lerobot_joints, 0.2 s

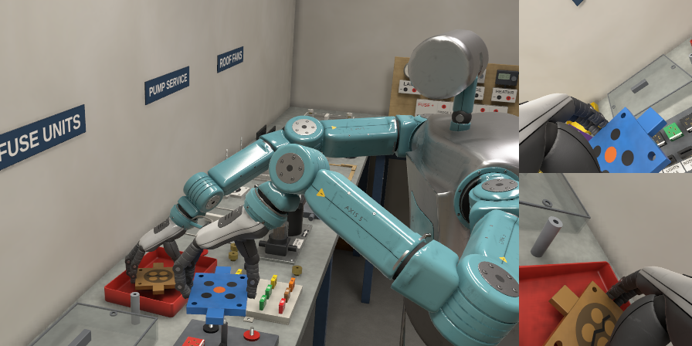R joints 100 2 -118 45 81 -42 45, 709 -47 36, 0 -4 -100, 98 18 -1, 96, tips 15 -11 123, 21 99 125, 4 99 125. L joints 88 70 -53 108 72 -84 33, 535 373 249, 0 0 -100, -100 0 0, 78, tips 15 -2 124, 24 -95 126, 7 -96 125. Torso joints 239. Base. Camera 477 1170 699, 1 -95 -32, -100 -2 4
{"right_j1.pos": 99.8, "right_j2.pos": 1.6, "right_j3.pos": -117.7, "right_j4.pos": 44.8, "right_j5.pos": 81.3, "right_j6.pos": -41.5, "right_j7.pos": 45.5, "right_grip.pos": 100, "right_thumb_x.pos": 15.1, "right_thumb_y.pos": -11.5, "right_thumb_z.pos": 123.2, "right_index_x.pos": 21.0, "right_index_y.pos": 98.8, "right_index_z.pos": 124.7, "right_middle_x.pos": 4.1, "right_middle_y.pos": 99.4, "right_middle_z.pos": 125.4, "left_j1.pos": 87.8, "left_j2.pos": 70.3, "left_j3.pos": -53.1, "left_j4.pos": 107.9, "left_j5.pos": 72.0, "left_j6.pos": -84.0, "left_j7.pos": 33.1, "left_grip.pos": 82, "left_thumb_x.pos": 14.9, "left_thumb_y.pos": -2.0, "left_thumb_z.pos": 124.5, "left_index_x.pos": 23.6, "left_index_y.pos": -95.4, "left_index_z.pos": 125.7, "left_middle_x.pos": 6.5, "left_middle_y.pos": -95.6, "left_middle_z.pos": 125.3, "t1.pos": 238.8, "forward.pos": 0.0, "left.pos": 0.0, "turn_left.pos": 0.0}

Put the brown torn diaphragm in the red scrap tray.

{"right_j1.pos": 97.6, "right_j2.pos": 0.7, "right_j3.pos": -117.9, "right_j4.pos": 42.7, "right_j5.pos": 80.2, "right_j6.pos": -40.2, "right_j7.pos": 45.2, "right_grip.pos": 84, "right_thumb_x.pos": 14.7, "right_thumb_y.pos": 9.6, "right_thumb_z.pos": 127.2, "right_index_x.pos": 20.2, "right_index_y.pos": 84.6, "right_index_z.pos": 126.5, "right_middle_x.pos": 4.6, "right_middle_y.pos": 92.1, "right_middle_z.pos": 125.5, "left_j1.pos": 87.8, "left_j2.pos": 70.3, "left_j3.pos": -53.1, "left_j4.pos": 107.9, "left_j5.pos": 72.0, "left_j6.pos": -84.0, "left_j7.pos": 33.0, "left_grip.pos": 66, "left_thumb_x.pos": 15.9, "left_thumb_y.pos": -23.5, "left_thumb_z.pos": 124.1, "left_index_x.pos": 22.9, "left_index_y.pos": -85.0, "left_index_z.pos": 126.7, "left_middle_x.pos": 6.4, "left_middle_y.pos": -85.2, "left_middle_z.pos": 125.2, "t1.pos": 238.9, "forward.pos": 0.1, "left.pos": 0.0, "turn_left.pos": 0.0}
